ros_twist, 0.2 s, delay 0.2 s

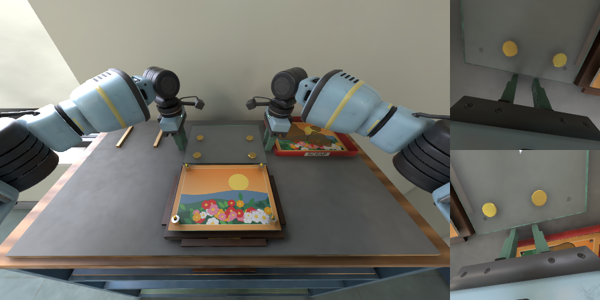R 637 -148 29, 0 9 -100, 100 -1 0, 30. L 639 146 30, -1 -8 -100, -100 1 1, 30. Base. Head 0 44. Camera 219 0 403, 72 0 -69, 0 -100 0

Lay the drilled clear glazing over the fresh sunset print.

right_twist: {linear: {x: 0.001, y: 0.027, z: -0.001}, angular: {x: 0.00, y: 0.00, z: 0.00}}
right_gripper: {position: 0.030}
left_twist: {linear: {x: 0.001, y: -0.027, z: -0.001}, angular: {x: 0.00, y: 0.00, z: 0.00}}
left_gripper: {position: 0.030}
cmd_vel: {linear: {x: 0.000, y: 0.000}, angular: {z: 0.00}}
head: {pan: 0.00, tilt: 0.00}
